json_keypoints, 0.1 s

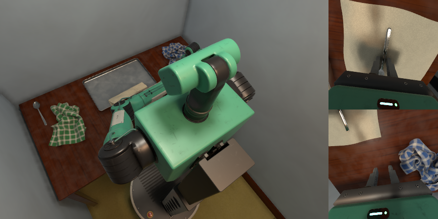R 515 -457 892, 0 0 -100, 100 -1 0, 31. L 416 -243 817, 0 -1 -100, -100 2 0, 20. Base. Camera -109 282 1996, 36 -34 -87, -57 -82 9
{"right": {"points": [514.3, -457.0, 1012.4, 489.2, -457.3, 892.3, 540.1, -457.6, 892.5]}, "left": {"points": [416.7, -242.0, 936.9, 396.3, -242.8, 817.0, 436.2, -243.5, 816.8]}, "base": [0.0, 0.0, 0.000]}

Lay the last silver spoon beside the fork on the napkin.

{"right": {"points": [514.3, -457.2, 1012.2, 489.3, -457.5, 892.1, 540.2, -457.9, 892.3]}, "left": {"points": [416.1, -242.3, 937.4, 396.1, -243.1, 817.4, 436.1, -243.7, 817.4]}, "base": [0.1, -0.1, 0.000]}
